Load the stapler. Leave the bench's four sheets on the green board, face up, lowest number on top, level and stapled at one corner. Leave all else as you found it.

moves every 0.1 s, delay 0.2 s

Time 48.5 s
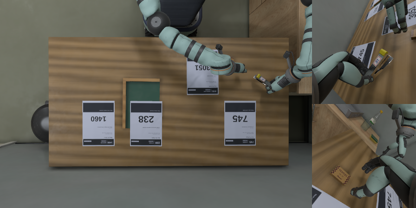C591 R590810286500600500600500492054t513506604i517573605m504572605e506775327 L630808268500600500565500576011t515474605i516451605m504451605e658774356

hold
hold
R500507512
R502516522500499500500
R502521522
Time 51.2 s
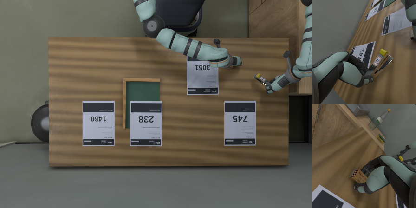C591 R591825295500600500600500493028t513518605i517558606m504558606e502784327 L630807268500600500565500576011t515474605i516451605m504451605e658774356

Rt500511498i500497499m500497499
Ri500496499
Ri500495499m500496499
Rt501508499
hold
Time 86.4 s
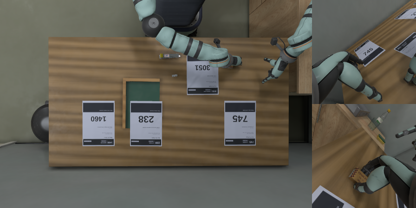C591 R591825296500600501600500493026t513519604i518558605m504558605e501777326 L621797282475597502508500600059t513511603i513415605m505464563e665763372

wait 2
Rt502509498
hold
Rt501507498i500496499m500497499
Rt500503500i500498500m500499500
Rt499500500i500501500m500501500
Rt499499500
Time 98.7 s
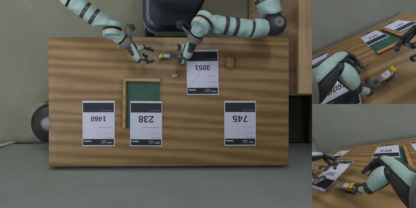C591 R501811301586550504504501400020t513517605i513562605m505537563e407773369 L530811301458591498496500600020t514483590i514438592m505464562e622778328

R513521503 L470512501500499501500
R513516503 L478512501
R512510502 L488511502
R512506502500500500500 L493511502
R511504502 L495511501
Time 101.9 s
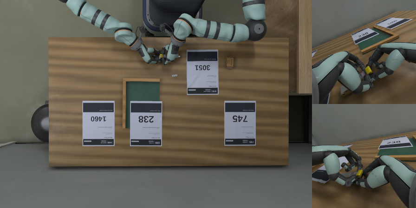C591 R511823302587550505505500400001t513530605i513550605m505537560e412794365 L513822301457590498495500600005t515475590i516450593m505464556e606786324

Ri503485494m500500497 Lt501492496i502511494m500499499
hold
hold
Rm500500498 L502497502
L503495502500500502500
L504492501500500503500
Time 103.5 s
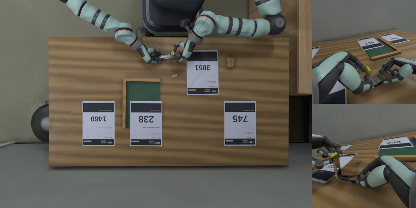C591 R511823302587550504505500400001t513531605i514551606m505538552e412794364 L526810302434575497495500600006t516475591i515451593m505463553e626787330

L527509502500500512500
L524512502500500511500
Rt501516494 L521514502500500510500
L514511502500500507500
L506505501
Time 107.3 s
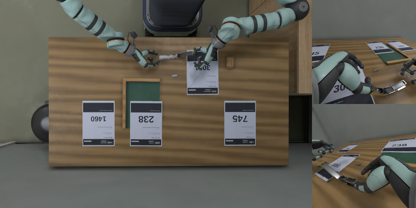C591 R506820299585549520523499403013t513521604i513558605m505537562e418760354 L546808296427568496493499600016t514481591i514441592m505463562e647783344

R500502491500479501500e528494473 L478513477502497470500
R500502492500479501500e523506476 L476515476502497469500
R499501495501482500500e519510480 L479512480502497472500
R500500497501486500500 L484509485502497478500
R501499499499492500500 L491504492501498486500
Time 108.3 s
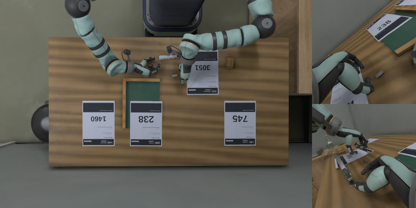C591 R505822295567550555564500423013t513521604i513558605m505537562e434757339 L533818281486599498486500599016t514481591i514441592m505463562e608771324

L488517498499501500500t500491497i501509497m500500499
L493514500t500497500i500501500m500500501
L497512501t501492498i501507498m500500499
L500510501t500502501i499498501m500500501
L501506502t500498499i500504499m500500499
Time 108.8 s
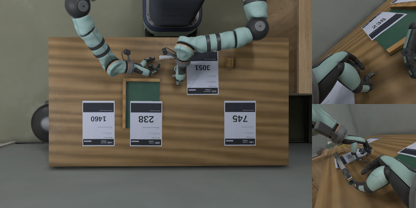C591 R505823295567550555564500423013t513521604i513558605m505537562e434757339 L528826279487599498487500599008t514476589i515446590m505463562e604776323

Lt500504502i499497502m500500501
Lt500505503
Lt500506503
Lt500503502
Lt500498500i500503500
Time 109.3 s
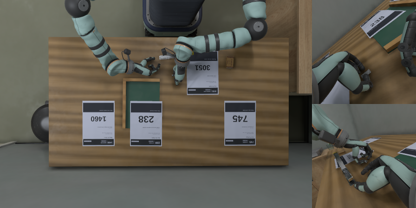C591 R505822295567550555564499423013t513521604i513558605m505537562e434757339 L528829280486599498487500599009t514476590i514445592m505464562e603778323

Lt500496500i500505500
Lt500495500
Li501505500
Li501505500
Lt500498500i501505500
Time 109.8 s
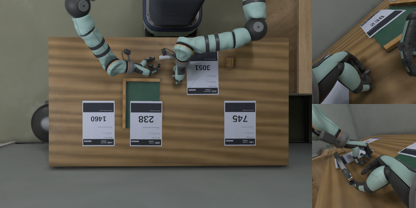C591 R505822295567550555564499423013t513521604i513558605m505537562e434757339 L528829280486599498487500599006t514475590i515448592m505464562e603778323

Lt500498500i500505500
Lt500502500i500501500
Lt500499499i500502498m500500499
Lt501498498i501503497m500500497
R501498501 Lt501496498i501504498
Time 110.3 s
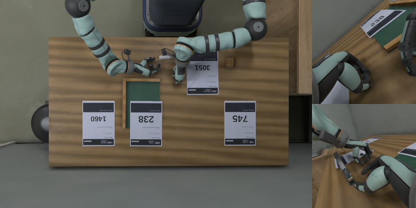C591 R505822295567550555564499423013t513521604i513558605m505537562e434757339 L528829280486599498487500599001t514472591i515454592m505464562e603778323

Lm500500497
Lm500500497
hold
Lm500500497
L501497501
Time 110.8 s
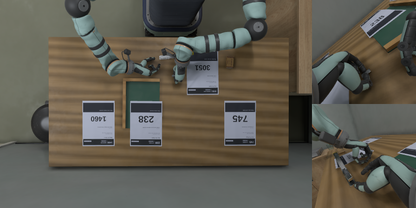C591 R505822295567550555564500423013t513521604i513558605m505537562e434757339 L528829280486599498487500599001t515472590i516454591m505463558e603778323

L501491501
L500483501t500497499m500499498
L498473505500500501500
L495467512500500502500
L488477528500501504500
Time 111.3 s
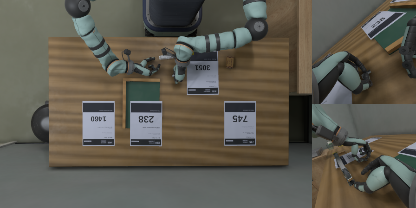C591 R505822295567550555564500423013t513521604i513558605m505537562e434757339 L528825280486599498487500599001t515472590i516454591m505463555e603776323

L482492542499501506500
L481500543499501506500
L484504536500501505500
L490510523500501504500
L495513511
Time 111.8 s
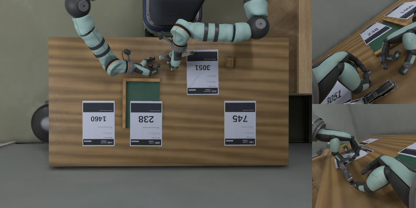C591 R505822295567550555564499423013t513521604i513558605m505537562e434757339 L520817295478598497488501599001t515472590i516454591m505462554e602770323

L499509504
hold
hold
hold
L501500501
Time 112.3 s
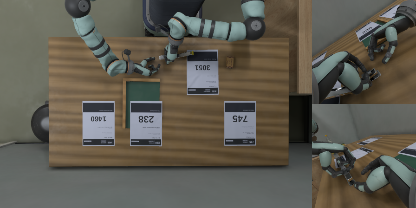C591 R505822295567550555564500423013t513521604i513558605m505537562e434757339 L517822301475597497489500599001t515472590i516454591m505462554e600773323

L501501500
L501501500
hold
hold
hold
hold
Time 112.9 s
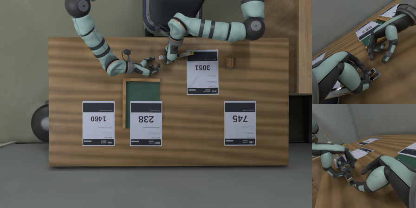C591 R505822295567550555564500423013t513521604i513558605m505537562e434757339 L517823301475597497489500599001t515472590i516454591m505462554e600774323

L501499500
L501500500
L501500501
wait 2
L501499501
L501500501
L501501501
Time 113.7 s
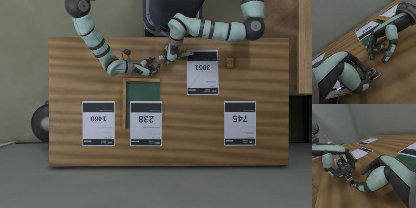C591 R505822295567550555564500423013t513521604i513558605m505537562e434757339 L517823301475597497489500599001t515472590i516454591m505462554e600774323

L501501501
hold
hold
hold
Lt500498499i500502499
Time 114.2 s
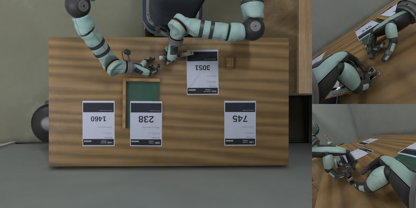C591 R505822295567550555564500423013t513521604i513558605m505537562e434757339 L517824301475597497489500599001t515472590i516454591m505462554e600775323

Lt500501500i500501500
Li500499500
Lt500502500i500498500
Lt500503500i500496500
Li499494500m500501504
Lt500500501i499495500m500501506
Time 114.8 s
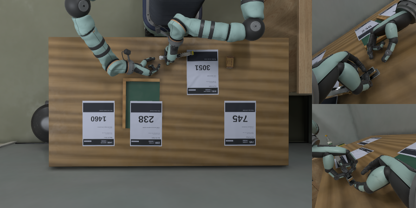C591 R505822295567550555564500423013t513521604i513558605m505537562e434757339 L517824301475597497489500599003t515474590i516453591m505462554e600775323

Lm500501506
R501497503500505501500 L501497501m500500504
R501496507500513501500 L501493501m500500503
R501494510500522500500 L502489502
R502493512500528499500 L504487503
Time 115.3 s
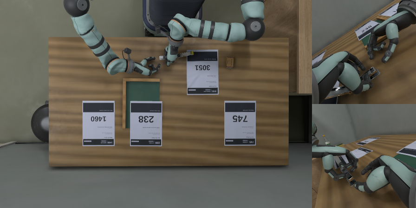C591 R505822295570550551559500419013t513521604i513558605m505537562e433756340 L517824300475597497489500599006t515474591i515448592m505464561e600775323

R502494511500526499500 L506488502
R502497508500518501500 L506491501
R503499505500512501500 L506492501
R505499505500509500500 L507492501
R505498506500508499500 L506492501
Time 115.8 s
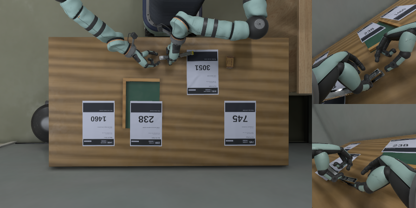C591 R507820299584550519522500402013t513521604i513558605m505537562e417761354 L519819301475597497489500599006t515474591i515447592m505464562e602771323

R504500505500507500500 L507491502
R507504503500505500500 L508489502
R510505502 L508491501
R507502501499501499500 L505495501
hold
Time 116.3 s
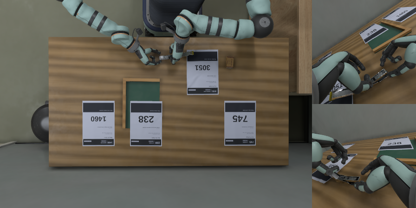C591 R509822301586550509510501401013t513521604i513558605m505537562e411783362 L522814301475597497489500599006t515474591i515447592m505464562e605768323

hold
hold
R504500501t500503500i500496500 L507487502500500504500t500495500i500505500
R506501501 L515477502499500510500
R505500502 L527482503498500520500i501505500
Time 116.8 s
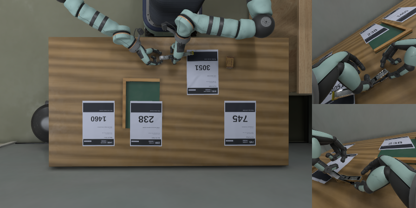C591 R510823300586550508509500400013t513521604i513558605m505537562e411786362 L523813301474597497489500599006t515474591i515448592m505464562e606768323

Rt500503500i500496500 L537493504498501528500t500497500i501505500
Ri500496500 L542499505497501531500t500497500i501505500e575538537
Rt499503500i500496500 L542502505497501530500i501505500
Ri500496500 L537506505497501524500t500496500i500503500
Rt499503500i500496500 L531511504498501517500t500496500
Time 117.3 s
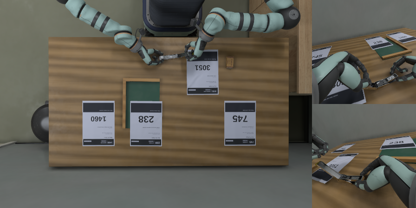C591 R512823300586550508509500400006t513526604i513552605m505537562e412788362 L539807303435576494490500599000t515468591i516456592m505464562e635777334

R500499501t500499500i500499500 L524516503499501509500t500499499i500502499
Rt501505499i501495498m500500499 L518519503t500498498i500504498m500500498
Rt501510497i502489496m500500497 L506519502t500498498
Rt501514495i502487494 L494516500i501503498m500500497
Ri502488495m500500497 L483505499500500498500
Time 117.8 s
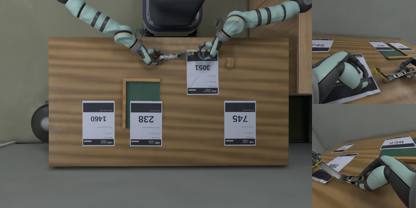C591 R512823301586550508509500400004t513527604i513549605m505537562e412788362 L552815304421560493491500600000t515467591i516458592m505464561e655788354

Rt501514495i502487495m500500497 L476492499500499496500m500500498e479501475
L474482499501499493500
Rm500500497 L473479499501500491500m500500499
Rt501513496 L471481498501500490500i500502499
L469486498501500490500
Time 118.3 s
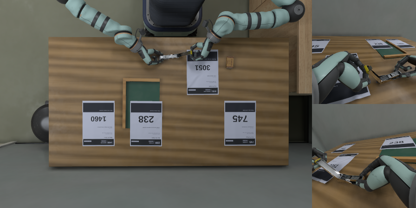C591 R512823300586550508509500400002t513528604i513548605m505537557e412788362 L542813303426566493490500600000t514467591i517458592m505464558e647790345

Rm500500498 L467492498501500490500
L467498498501500490500t500498499i500501499
L468506499500500490500e458491481
Rm500501498 L471511499500500490500
L479512499500500492500
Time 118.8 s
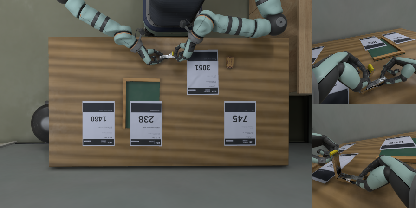C591 R511823300586550508509500400002t513528604i513548605m506537554e412788362 L524810301440580495491500600000t514467591i516458592m505464558e625783329

L487510500500500495500
L493507500500500497500
L495507501500500498500t501499499
L496507501500500498500
L496506501500500498500
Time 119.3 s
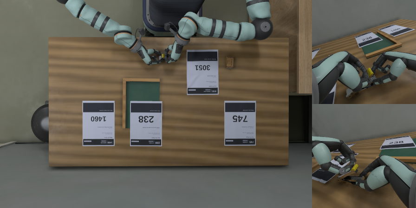C591 R511823301586550508509500400003t513528604i513548605m506538553e412788362 L515817301449586495491500600000t514467591i516457592m505464558e610782325

L496505500500500498500
L497505501500500498500
L499503501
hold
Lt500495497i501504497
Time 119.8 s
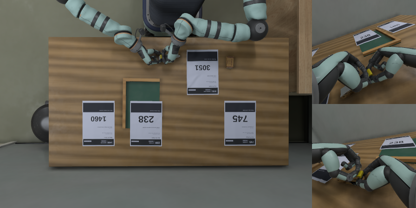C591 R511823301586550508509500400003t513528604i513548605m506538553e412788362 L513821300453588495491500600000t515467590i516458591m505464558e606783324

Lt501492496i502507496m500499498
Rt502510497i502490497 L501498501t501489494i502509494m500500498
Rt500504499i500497499 L504492502t503483489i504514489m500500498
Rt500499500i500501500 L508485502t504479485i505518485m500500498
Ri500501500 L510479502m500500498
Rt500498500i500502500 L510475501
Rt500498500i500502500 L512472496500501498500i505519484m500499498
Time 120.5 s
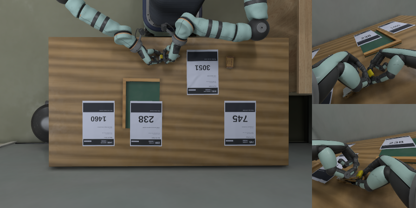C591 R511823301586550508509500400004t513527604i513549605m506538553e412788362 L515818301453588495491500600000t515466590i516458591m505463555e608782324

Rt500494500i500507500m500500501 L514472491500502497500
Rt500493500i500509500m500501503 L518482482500503495500
R500498501m500499504 L522493473500504494500t503483487i504515487m500499498
R497495501i499504500m500500505 L523500469499504493500t502487491i503511491
R493491500m500500505 L523502470499504493500t501492494i502507494m500499498
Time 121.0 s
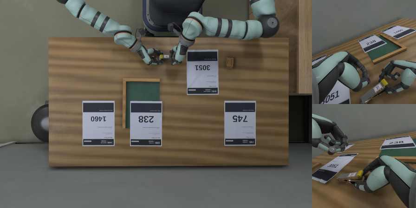C591 R511823301586550508509500400013t513521604i513556605m506538554e412788362 L522806296457590497494501600000t514466590i516458591m505462553e614773325

R488485500m500500504 L523501470499505493500t501497497i501503497m500499498
R485477500500500501500m500500502 L523501470499505493500t500500499i500500499m500500499
R484465500500501502500m500500501 L523502470499504493500m500501503
R483457499499501506500m500500501 L522502470499504493500m500502505
R474464496496503515500 L522501470499505493500
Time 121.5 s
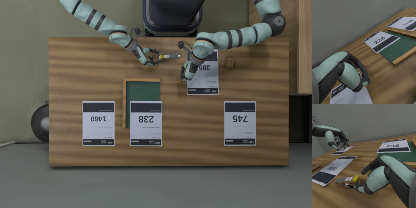C591 R506817300586550508509500400018t513518604i512560605m506538560e410777364 L534807279469595499503502600000t515466590i516458590m505461550e620774327

R465476493493505523500 L523501470499505493500i501501500m500501503
R460486492492505527500m500499501 L522502471498504493500m500500502
R459489491492505529500 L522502470498504492500m500500502
R460491490492506529500 L523502470499504492500
R460491490492506529500 L522501470499504493500
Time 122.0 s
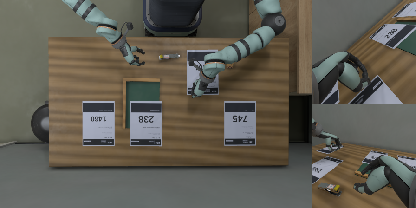C591 R488803296566575497503493400018t513518604i512560605m506537561e408757373 L547809261482598500512502599000t514467590i517457591m505463556e619775327

R460491490492506529500 L522501471498505493500
R461492491492506528500 L521501473498505493500
R468494492493505524500 L516501479499503495500
R476495494495504519500 L512500485499502496500i500502499
R487496497497503511500 L507499492t501498499
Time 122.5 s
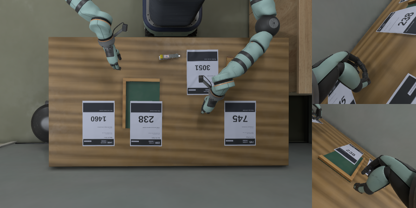C591 R464800290518596480500479402017t513518604i512560605m506537562e408754378 L559811244496600500521501598000t514467590i517457591m505463557e613775325

hold
hold
hold
hold
hold
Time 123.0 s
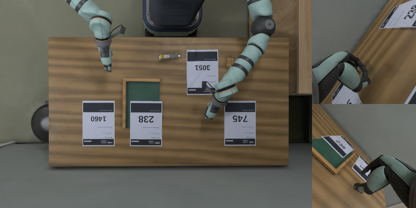C591 R457799288500597475500475403017t513518604i512560605m506537562e408754378 L562812240500600500523500597000t515467590i517457591m505463557e610775324

Lt500499501i500500501m500500501
Lt500505506i498491510m500502510
Lt498521514i498472515m499493530
Lt499534514i500459511m498470544
Lt497537507i502463503m499452537
Lt500524501i502479498
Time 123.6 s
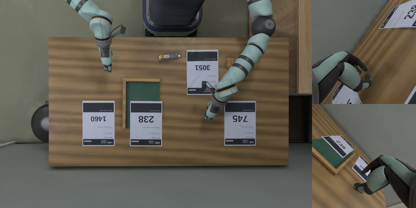C591 R457799288500597475500475403017t513518604i512560605m506537562e408754378 L562812240500600500523501597014t514478600i515439605m504463577e610775324

Lt500512498i502492498
Lt500505498i501499499m499486499
Lt500503499
hold
Li500500501m500498500
